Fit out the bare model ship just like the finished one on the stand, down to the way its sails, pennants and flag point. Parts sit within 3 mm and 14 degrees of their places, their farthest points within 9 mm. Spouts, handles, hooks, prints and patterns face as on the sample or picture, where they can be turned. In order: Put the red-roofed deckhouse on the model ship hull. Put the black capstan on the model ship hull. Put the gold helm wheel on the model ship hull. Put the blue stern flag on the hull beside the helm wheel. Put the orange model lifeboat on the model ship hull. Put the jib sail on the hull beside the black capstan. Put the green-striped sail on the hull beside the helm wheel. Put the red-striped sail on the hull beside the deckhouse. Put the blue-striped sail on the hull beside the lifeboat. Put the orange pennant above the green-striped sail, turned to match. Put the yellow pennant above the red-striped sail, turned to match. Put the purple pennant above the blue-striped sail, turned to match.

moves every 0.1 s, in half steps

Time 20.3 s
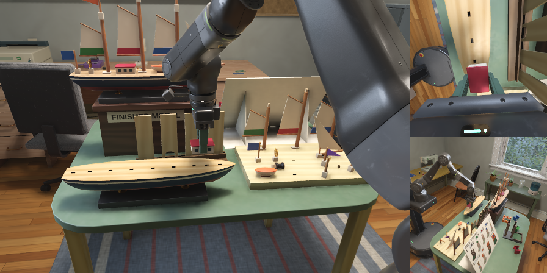C526 R497595425501600500489500599043e521477365

R391506487
R391506487
R391506487
R391508485
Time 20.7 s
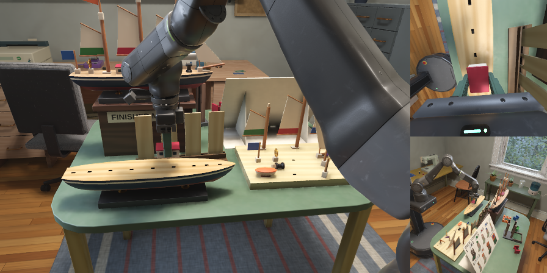C526 R474596422501600500490500599043e509483363

R397510487499498502500
R407514488
R431518491
R457518497
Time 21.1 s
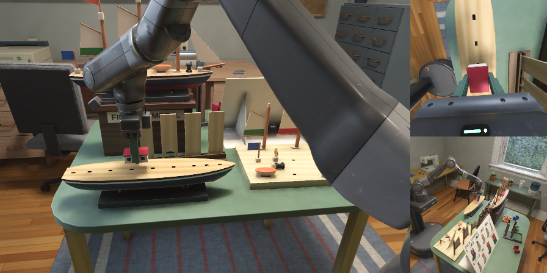C526 R454598418501600500489500599043e499490361

R480512502
R495508503
hold
hold
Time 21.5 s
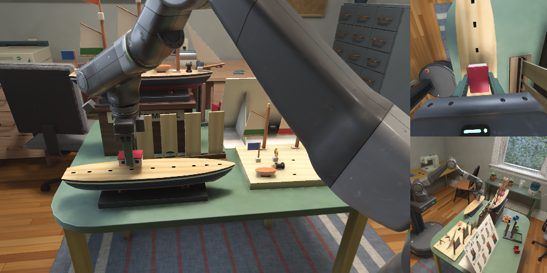C526 R452600418500600500489500599043e497492361

hold
hold
R501500504
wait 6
R499508504
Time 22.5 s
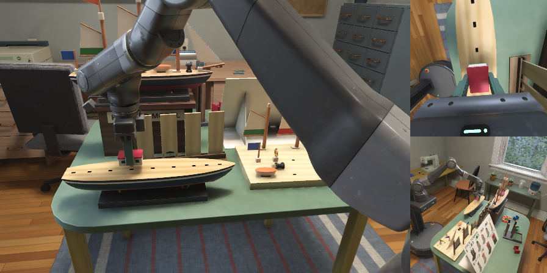C526 R452599418500600500489500599043e497492361

R496514505
R496514505
R499512504
R501512503
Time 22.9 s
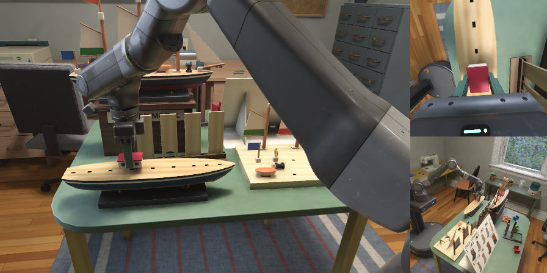C526 R452602418500600500489500599043e496493361

R501514503
R499516504
R501520504
R501526504
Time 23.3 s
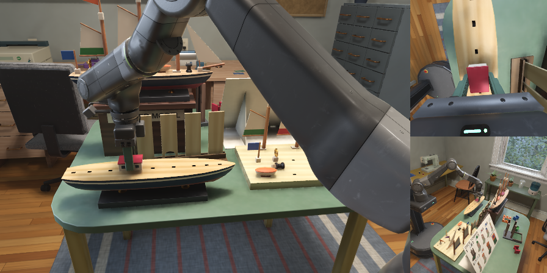C526 R452604418500600500489500599043e496495362

R501526503
R501522503
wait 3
R501508504
R501502504500500500519
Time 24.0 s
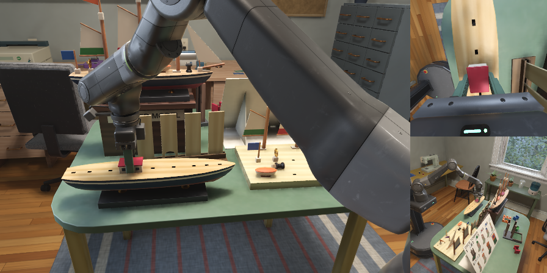C526 R451605418500600500489500599043e495496362

hold
hold
hold
hold
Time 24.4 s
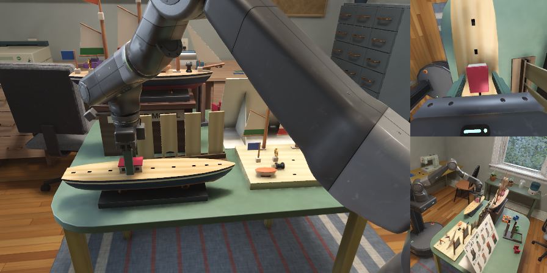C526 R452605418500600500489500599062e496495362

R499500502
hold
hold
hold
R501484504498502499500
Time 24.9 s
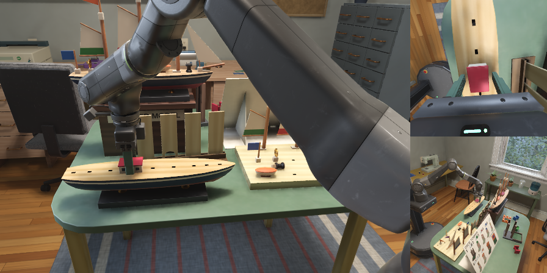C526 R452605418500600500489500599062e496495362

R505468504498504499500
R521462506501514496500
R539468510500524494500
R554476515499532491500
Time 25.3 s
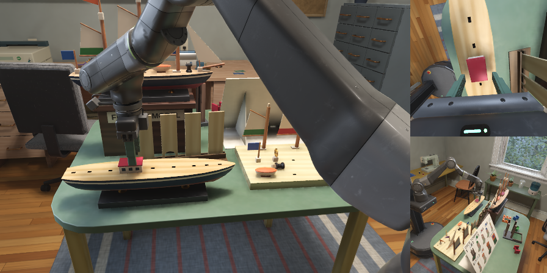C526 R456597419502600500498500600062e499490361

R564488516499536491474
R562494515499538491500
R561498513499538491500
R557502513497538491500
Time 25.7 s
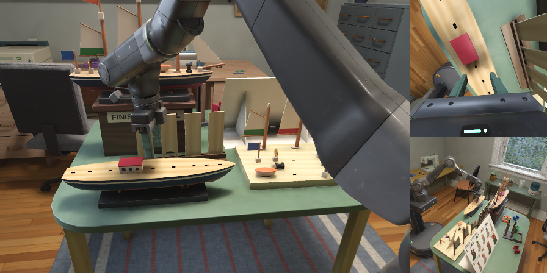C526 R469595421508600498526500597042e504487363

R557504513497538491500
R552504514497538491500
R551504512495538490500
R549506511494538492500
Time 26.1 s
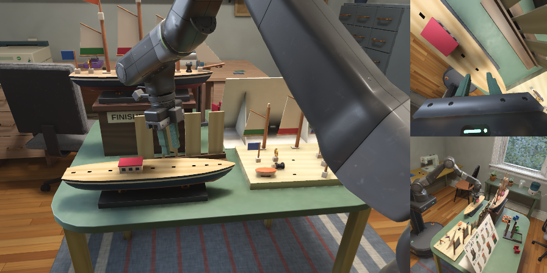C526 R481595423514599492552500585036e508487366

R548506513494536492500
R546506512494536494500
R546508512494538494500
R545508512492538493500
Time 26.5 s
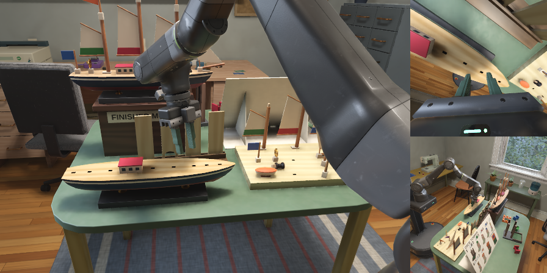C526 R491596425515597483574500568036e512488371

R543508511492538493500
R543508511491538495500
R543508511493538496500
R543508511491538495500
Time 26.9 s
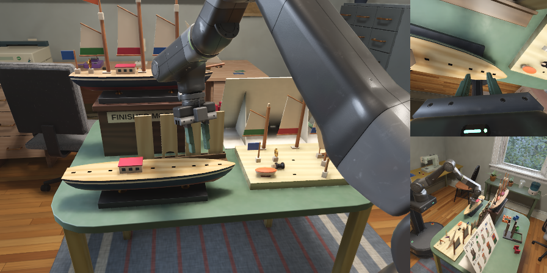C526 R500597427513596474590500544036e517490376

R539510510490538497500
R538510512490536497500
R540510512490536497500
R538510512490538499500
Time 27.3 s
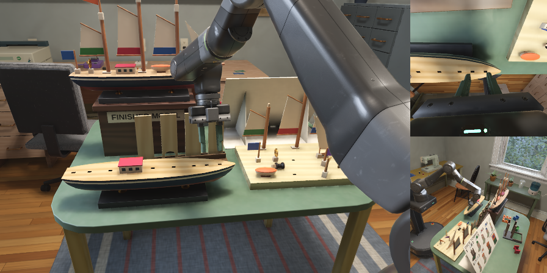C526 R508599428507593464598500518036e523493382

R538510512492538500500
R538510512492538500500
R538510512489538501500
R538510514489538501500
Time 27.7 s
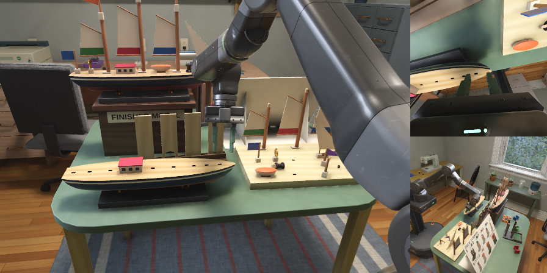C526 R517600430495590458599500489036e531494386

R538510514491538501500
R536508513491538503500
R538508514491538503500
R537510516492538504500
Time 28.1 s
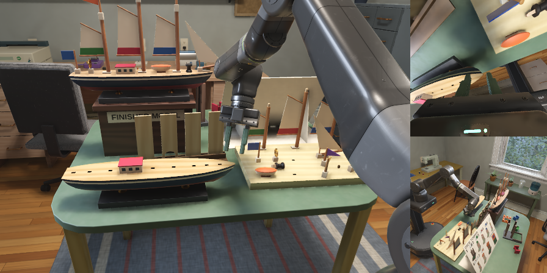C526 R525602432481587455592500462036e540496390

R538510514492538504500
R540510514492536506500
R539510516492536506500
R541510517492538506500
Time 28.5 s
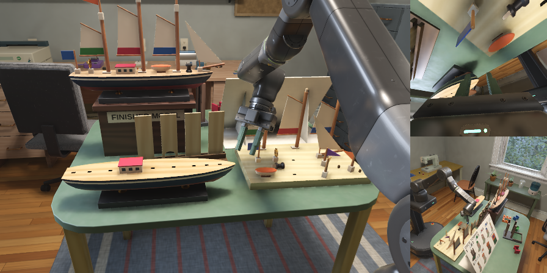C526 R533603435466584457578500438036e549497393

R541510517492538506500
R543512517494538506500
R543512517496538507500
R545510518496538507500
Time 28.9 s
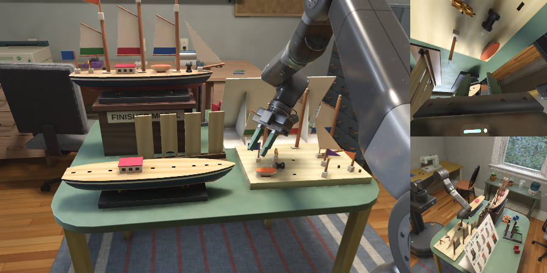C526 R542605438451580465557500418036e560497394

R549510519495538509500
R550514520495538509500
R552516520496536507500
R557516520498536508500
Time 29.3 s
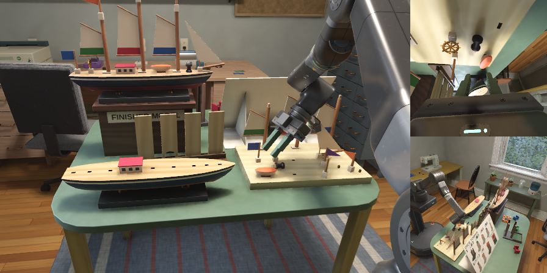C526 R553607441438575478533500405036e571499395

R559520520498536508500
R549524517498532508500
R533526514500522506500
R516518509499512502500
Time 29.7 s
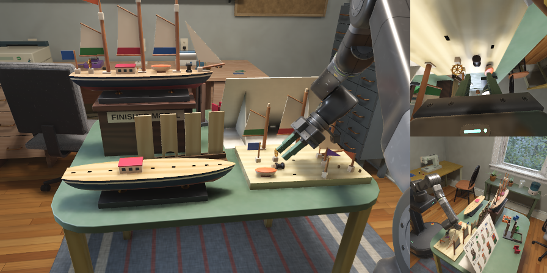C526 R564611444430571492511500401036e581501395

R505508506500504500500
hold
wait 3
R497504503
hold
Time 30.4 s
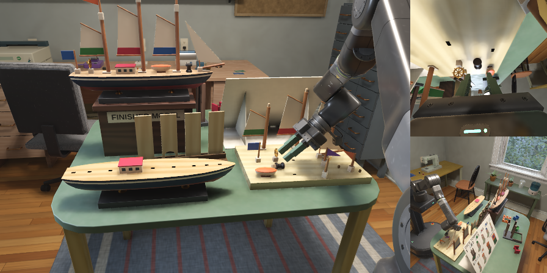C526 R564612445430571494509500400036e582502395

hold
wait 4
R499516502
R499530504
R499536504
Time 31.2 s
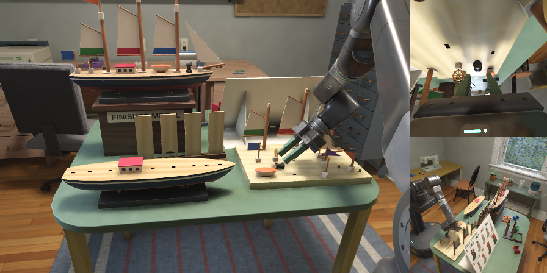C526 R564615445430571494509500400036e582503396

R499534504
R499530502
R499528502
R499522504
